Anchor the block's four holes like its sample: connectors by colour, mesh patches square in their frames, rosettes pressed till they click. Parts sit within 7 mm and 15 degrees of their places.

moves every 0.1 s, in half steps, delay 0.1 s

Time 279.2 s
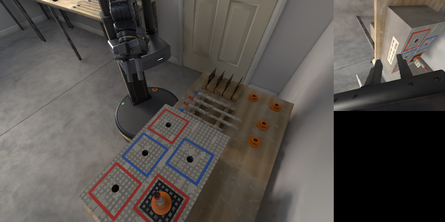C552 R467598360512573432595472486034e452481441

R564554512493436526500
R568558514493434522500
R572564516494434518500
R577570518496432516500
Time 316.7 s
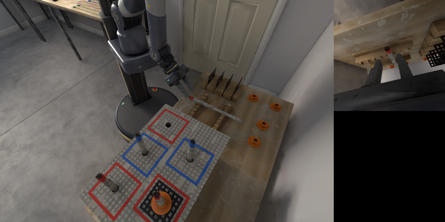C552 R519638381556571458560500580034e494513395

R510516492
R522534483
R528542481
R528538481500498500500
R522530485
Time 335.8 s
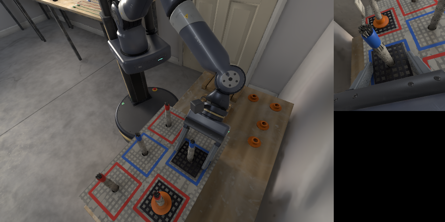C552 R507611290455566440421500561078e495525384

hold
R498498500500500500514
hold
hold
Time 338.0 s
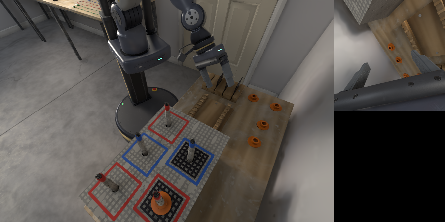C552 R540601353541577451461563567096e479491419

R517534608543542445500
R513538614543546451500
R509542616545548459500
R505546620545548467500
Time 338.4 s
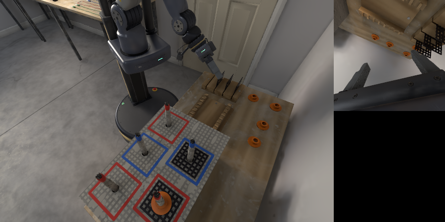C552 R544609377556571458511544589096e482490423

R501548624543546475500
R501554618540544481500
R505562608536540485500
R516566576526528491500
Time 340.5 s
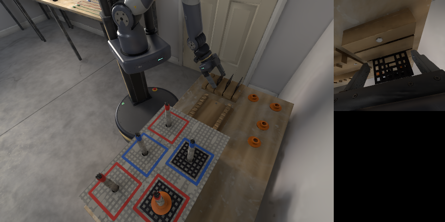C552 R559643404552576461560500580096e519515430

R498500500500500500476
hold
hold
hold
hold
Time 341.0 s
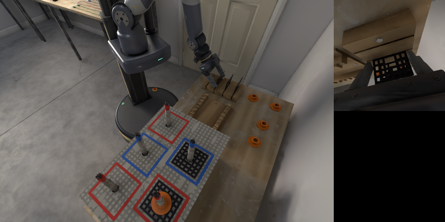C552 R559643404552576461560500580078e519515430

hold
R498498500500500500493
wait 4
R498494500
R498486500
R498466500
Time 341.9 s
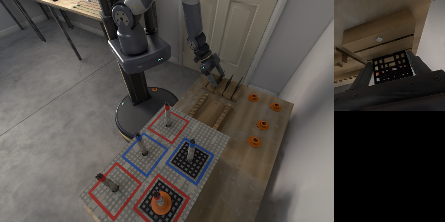C552 R559642404552576461560500580078e518514430

R498448498500502500500
R492430484504512496500
R483424468512524490500
R473424449520538483500
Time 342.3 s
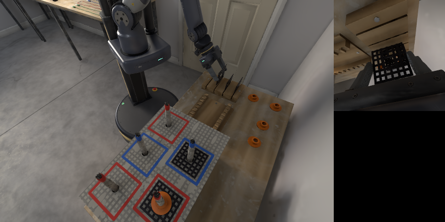C552 R558630402551576460565496576078e510505431

R466428433525550477500
R460436425529556475500
R456442425531558473500
R458450429533556473500
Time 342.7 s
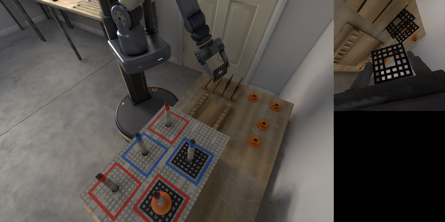C552 R550615387548576456585471544078e493494429

R458454431533556473500
R458458433535554471500
R456460435537552469500
R452460433541554467500
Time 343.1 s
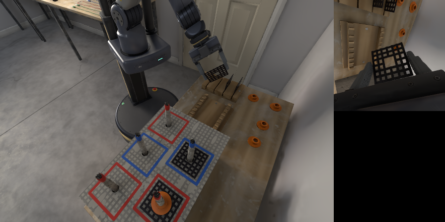C552 R541605372547577457584447495078e480489426

R446456429545558465500
R442454426543558463500
R438456424543558461500
R434456420543556461500
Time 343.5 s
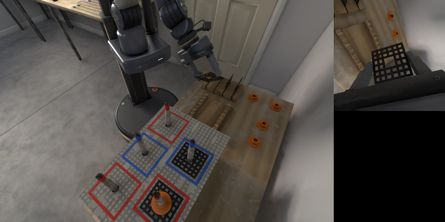C552 R529596357551577462553437443078e469486424

R428454418543556461500
R418452414543554461500
R414454414541550463500
R408458414539546465500
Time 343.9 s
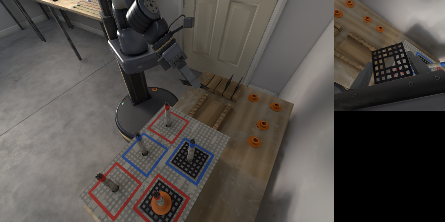C552 R513585338558573464505453412078e461486420

R404460415537544469500
R404466419533538473500
R406474422529532475500
R400482423524528481500
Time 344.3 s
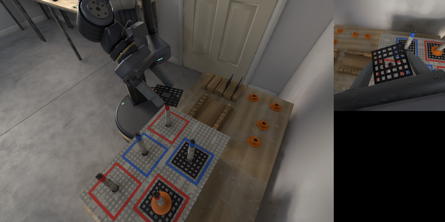C552 R491577320564569465468482407078e453489412

R398490427518524490500
R396496429512520494500
R396502431508516496500
R396506431504514496500
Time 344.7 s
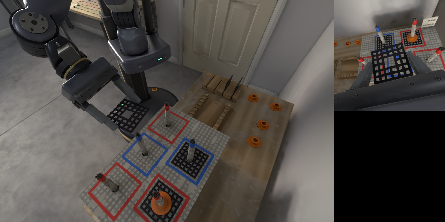C552 R468576304563568463452497413078e444495400

R394508431500514496500
R402508439498514496500
R421506450498512496500
R443504464498510496500
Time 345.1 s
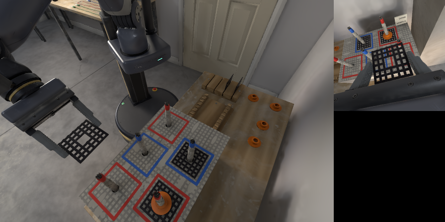C552 R446578289562566457443500418078e434504390

R465502479
R484498490498502500500
hold
hold
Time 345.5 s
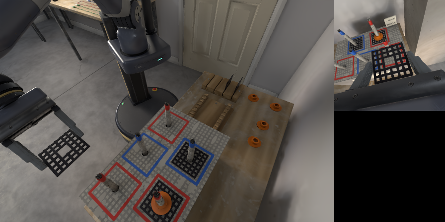C552 R439578285561565454440500420078e429509386

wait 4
R502498502
hold
hold
hold
R516500494
R536500483
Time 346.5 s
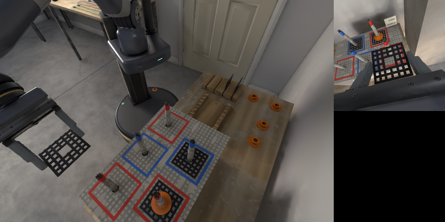C552 R440578285561565454440500420078e430509386

R553504471500502500500
R561506464
R559508464
R551514473
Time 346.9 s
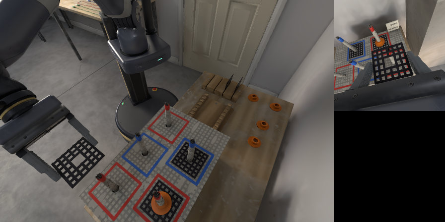C552 R450579278561565454439500420078e434512382

R536518481
R520520489
R508520498
R502522502
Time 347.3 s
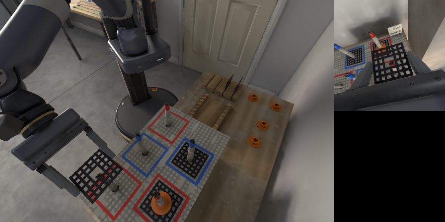C552 R458583273560565454439500420078e438516378

R500528502
R498534502
R498550502
R500568502
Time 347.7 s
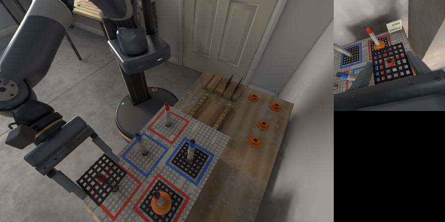C552 R458591273561565454439500420078e437519375

R500578500
R500574500
R500556502
R500538502
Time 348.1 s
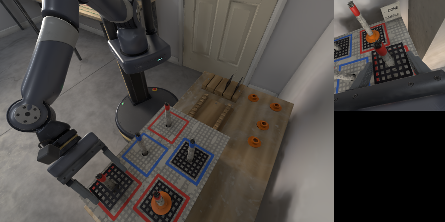C552 R458606273561565454440500420078e437525372

R500520502
hold
hold
R500500502500500500514
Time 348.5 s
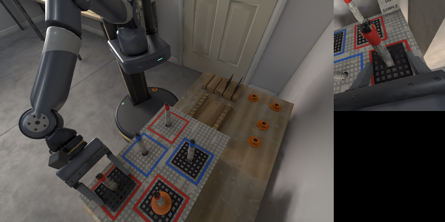C552 R458611273561565454439500420078e436528370

hold
hold
hold
hold
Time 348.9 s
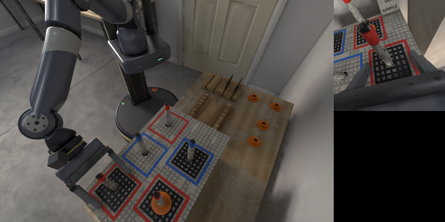C552 R458611273561564453439500421092e436528370

hold
R498494506500500500504
R490482512
R475450523
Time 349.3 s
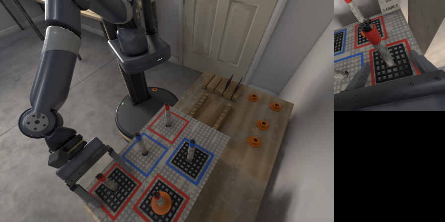C552 R458611274561565454439500421096e436527370

R465420537498500504500
R479412557494496510500
R508420574486492518500
R540438585477484531500
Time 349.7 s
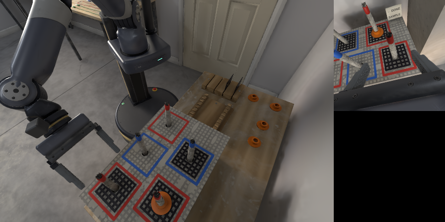C552 R453595283558566452441494420096e435515379

R568454590471474539500
R584472592467464545500
R594482592463458551500
R598494591465454551500
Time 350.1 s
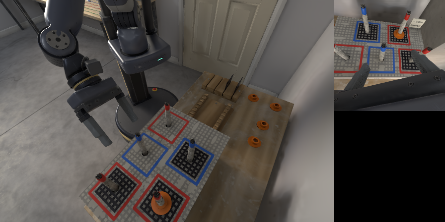C552 R469586303548571447467459415096e445496399

R601504593467448551500
R599514593467446551500
R597520593469446549500
R593526596471446547500
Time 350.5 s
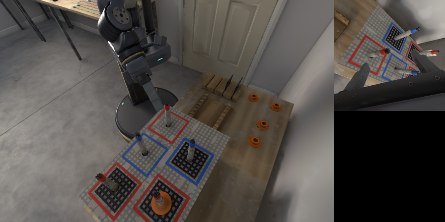C552 R491588323540574446521435427096e456488415

R589532598471446545500
R585538600471446545500
R579542598469446545500
R575542598469446541500
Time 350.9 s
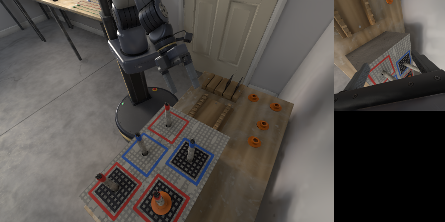C552 R511595344536575444568438461096e463486423

R571538596471446537500
R569540598473444535500
R569542600475444533500
R565542598477444529500
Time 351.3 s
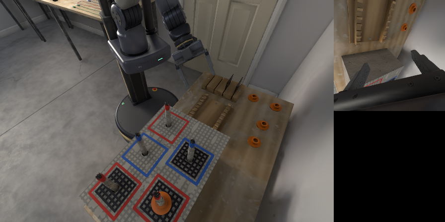C552 R526605366538573443591458508096e474487426

R565544602479442527500
R565546600481444525500
R567550602481442523500
R569554596483444520500
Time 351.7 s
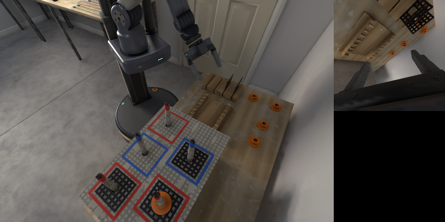C552 R541615388547573449584482552096e488491429

R568560586484448518500
R566562560488460514500
R557558528492474508500
R540546503
